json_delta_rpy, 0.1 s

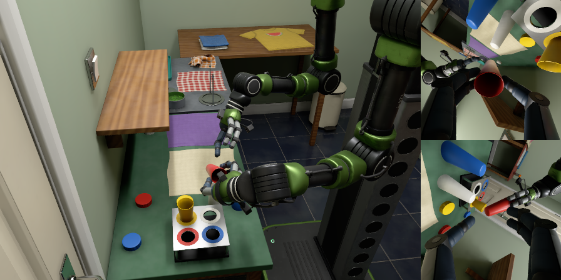R 430 41 177, 33 89 -31, -41 43 80, 55, tips 0 -37 146, 12 36 147, -12 35 147. L 467 182 188, 13 -89 -44, 87 31 -39, 34, tips 0 25 145, 12 -26 147, -12 -26 147. Base. Camera 563 869 800, -9 -81 -58, -99 12 -1

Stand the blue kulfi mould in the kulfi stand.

{"right": {"position": {"x": -4.9, "y": 5.0, "z": -4.4}, "rotation": {"roll": -3.4, "pitch": -0.9, "yaw": 1.2}}, "left": {"position": {"x": 3.7, "y": 10.2, "z": -2.2}, "rotation": {"roll": 4.1, "pitch": 0.5, "yaw": -0.3}, "grip": 0.15}}
